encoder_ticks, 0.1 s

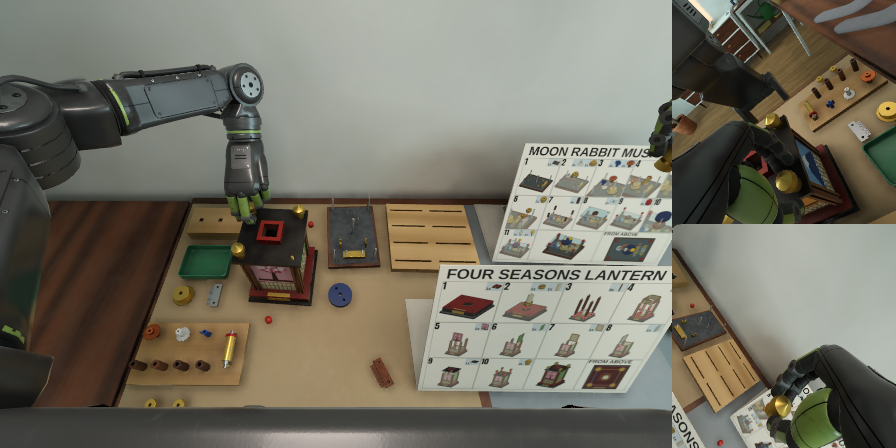R joints 95 95 -59 115 106 -85 1, 352 -396 454, 0 0 -100, 92 40 0, 18, tips 14 28 124, 24 61 125, 6 61 126, -10 43 56, -22 42 51. L joints 92 25 -109 67 123 -102 -139, 464 175 214, 1 0 -100, 100 2 1, 37, tips 15 -21 124, 24 -72 126, 6 -73 125, -10 -40 63, -22 -39 56. Torso joints 473. Base. Head 0 55. Camera 95 -3 680, 57 0 -82, 0 -100 0
3129,3125,1376,3360,3251,1080,2063,18,14,28,124,24,61,125,6,61,126,-10,43,56,-22,42,51,3099,2329,810,2807,3451,885,464,37,15,-21,124,24,-72,126,6,-73,125,-10,-40,63,-22,-39,56,473,0,0,2048,2049,2674

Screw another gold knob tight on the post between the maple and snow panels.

3126,3130,1372,3364,3250,1088,2061,3,15,39,121,23,55,124,6,55,123,-10,43,56,-21,41,52,3084,2412,834,2842,3525,1007,697,37,15,-21,124,24,-72,126,7,-73,125,-10,-41,64,-22,-39,58,476,0,0,2048,2047,2673
